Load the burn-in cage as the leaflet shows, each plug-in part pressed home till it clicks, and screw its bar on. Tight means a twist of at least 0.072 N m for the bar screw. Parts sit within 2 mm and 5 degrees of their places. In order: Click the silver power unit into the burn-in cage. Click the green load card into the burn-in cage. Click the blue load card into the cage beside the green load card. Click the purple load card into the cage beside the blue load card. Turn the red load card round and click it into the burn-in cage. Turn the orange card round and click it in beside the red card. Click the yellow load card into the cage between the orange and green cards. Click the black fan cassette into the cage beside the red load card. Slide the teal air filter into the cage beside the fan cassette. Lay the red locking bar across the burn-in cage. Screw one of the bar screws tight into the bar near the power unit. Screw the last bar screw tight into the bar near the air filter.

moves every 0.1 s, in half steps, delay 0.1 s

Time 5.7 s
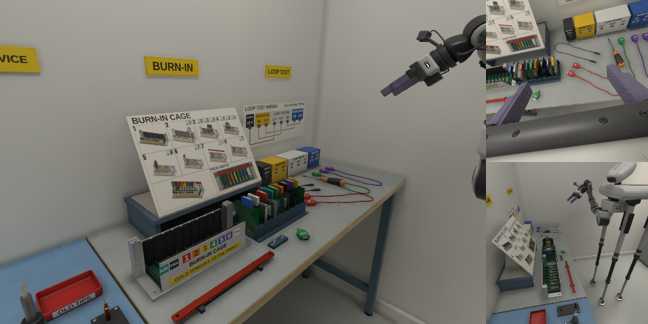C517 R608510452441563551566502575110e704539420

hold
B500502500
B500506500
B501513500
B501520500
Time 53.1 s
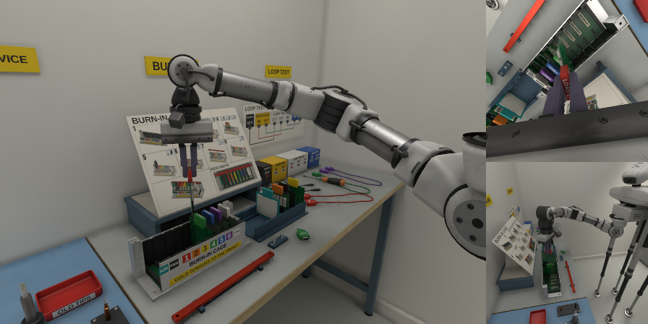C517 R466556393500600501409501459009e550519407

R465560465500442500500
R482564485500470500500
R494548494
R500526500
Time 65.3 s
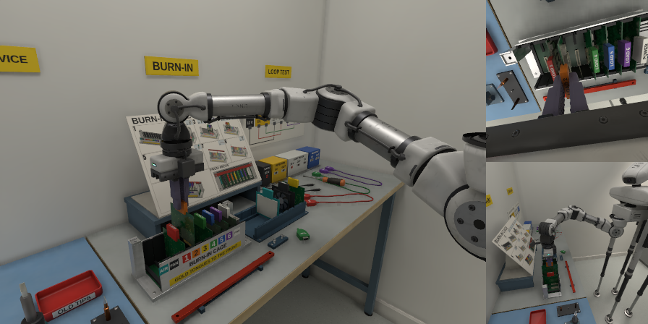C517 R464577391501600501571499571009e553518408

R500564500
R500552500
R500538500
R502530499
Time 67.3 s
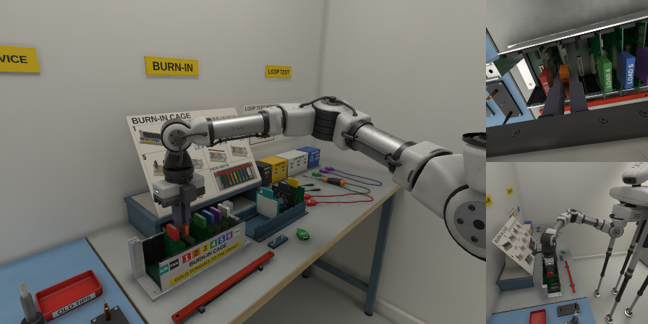C517 R464588392500600501571499570019e553523409

hold
hold
hold
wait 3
R500486500
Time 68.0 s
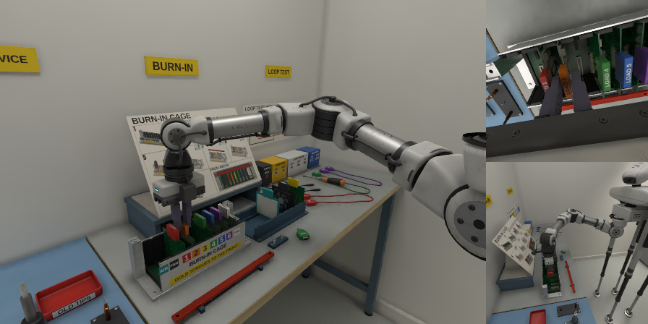C517 R464588392500600501571499570015e553523409

R500468500
R501442502
R509432509501500502500
R534446534506498506500
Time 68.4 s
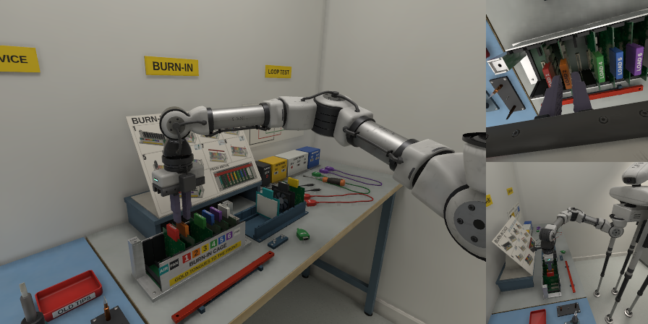C517 R465578392500600501571499570015e554518408

R561472560509498509500
R575492578511500512500
R577502581511500512500
R577506578511500512500
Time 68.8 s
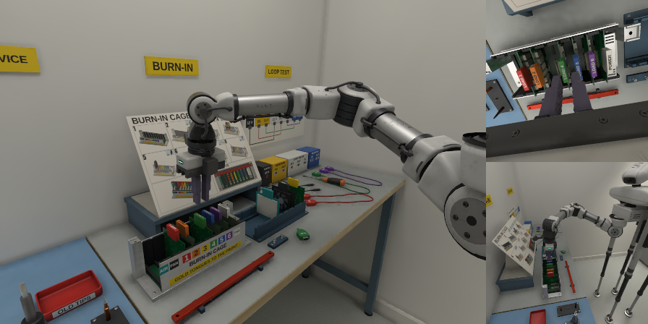C517 R480575408491599510571499571015e573515413

R577504578513500511500
R578504580514500513500
R578504580514500513500
R578504580511500512500e605514500
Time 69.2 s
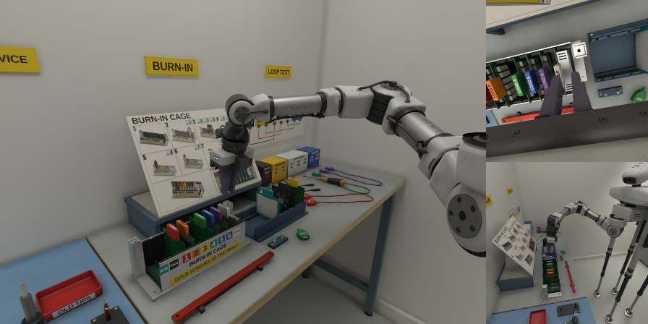C517 R494576422483597518571499571015e594514415

R578504580511500512500e600518495
R578504580513500511500e597520490
R578502580513500511500
R577504578513500511500
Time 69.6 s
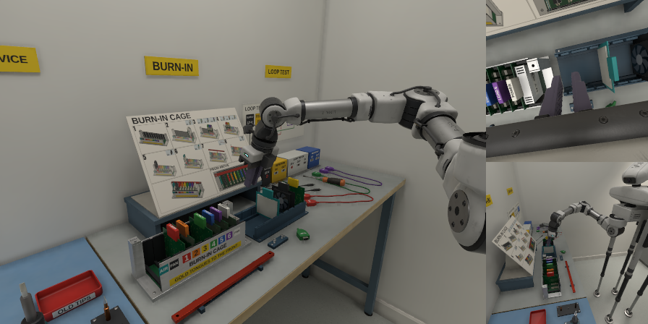C517 R510577438476594526571499571015e614518413

R578504580512500514500
R580504579512500514500
R580502579513502511500
R577502578513502511500
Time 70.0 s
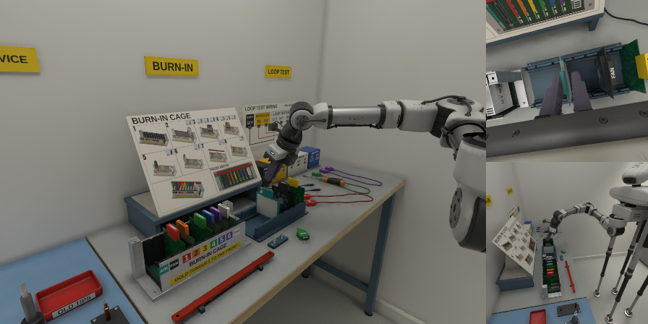C517 R526577454467588533571499571015e632524408

R577504578513500511500
R576506577512500514500
R571506571511500512500
R551514552509500509500
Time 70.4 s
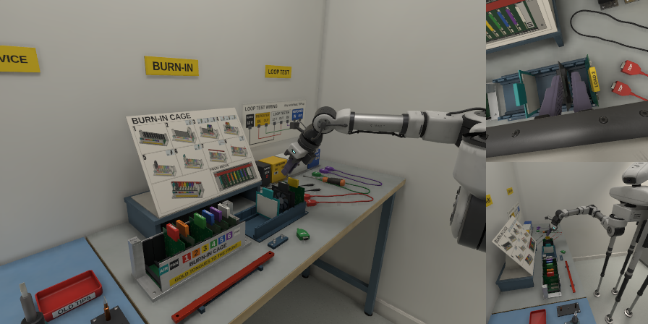C517 R542578470460582540571500571015e644531402

R528520530
R510518510
hold
hold
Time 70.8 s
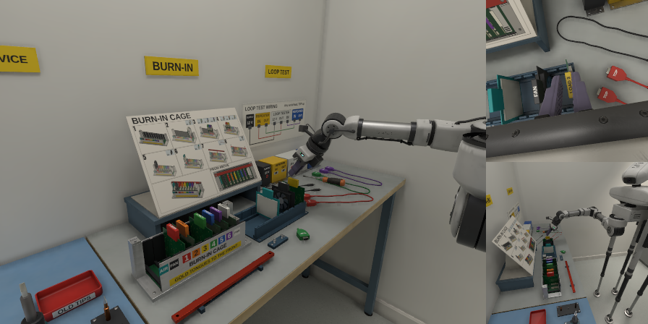C517 R545581473459581542571499571015e647535401

hold
R500508500
R500518500
R500528500
R500532500
